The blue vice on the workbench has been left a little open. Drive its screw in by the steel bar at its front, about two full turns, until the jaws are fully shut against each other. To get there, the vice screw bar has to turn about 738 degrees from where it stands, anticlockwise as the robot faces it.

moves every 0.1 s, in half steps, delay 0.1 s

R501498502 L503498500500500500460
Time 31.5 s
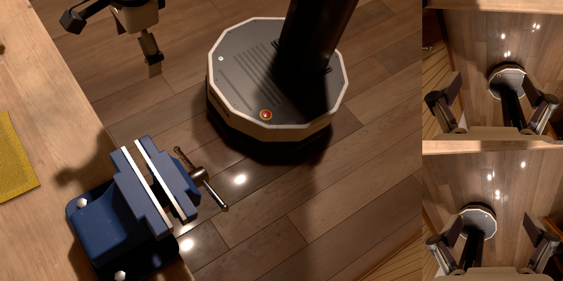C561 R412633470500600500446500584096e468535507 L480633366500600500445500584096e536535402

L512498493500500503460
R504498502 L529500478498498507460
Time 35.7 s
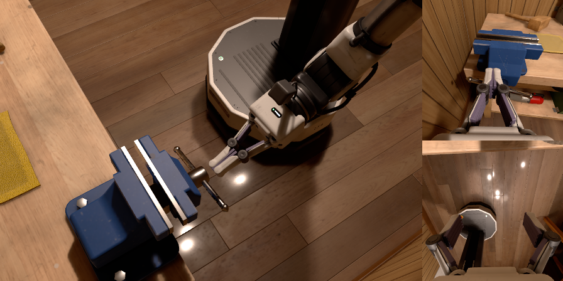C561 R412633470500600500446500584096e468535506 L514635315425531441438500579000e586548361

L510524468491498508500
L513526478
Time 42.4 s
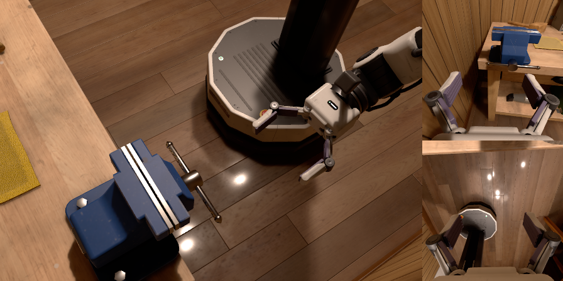C561 R412633470500600500446500584096e468536506 L536635321423520439438501579096e617556357

hold
hold
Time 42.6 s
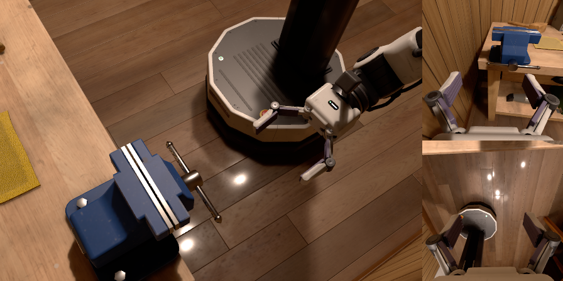C561 R412633470500600500446500584096e468536506 L536635321423520439438501579096e618556357

hold
hold
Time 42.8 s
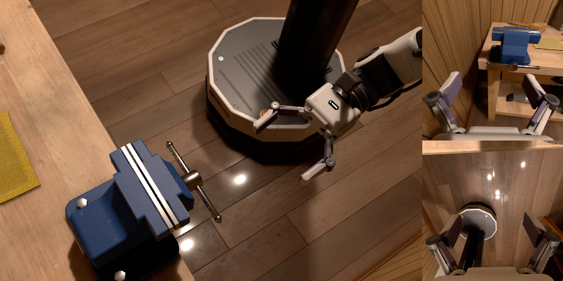C561 R412633470500600500446500584096e468536506 L536635321423520439438501579096e618556357

hold
hold
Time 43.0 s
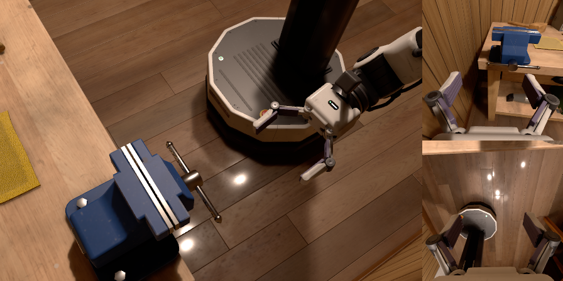C561 R412633470500600500446500584096e468536506 L536635321423520439438501579096e618556357

hold
hold
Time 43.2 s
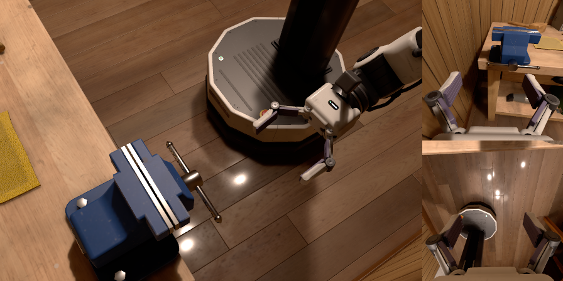C561 R412633470500600500446500584096e468536506 L536635321423520439438501579096e618556357

hold
hold
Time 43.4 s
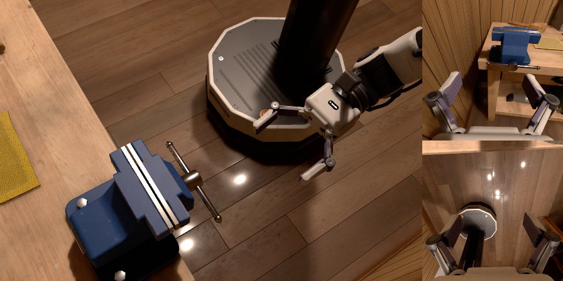C561 R412633470500600500446500584096e468536506 L536635321423520439438501579096e618556357

done
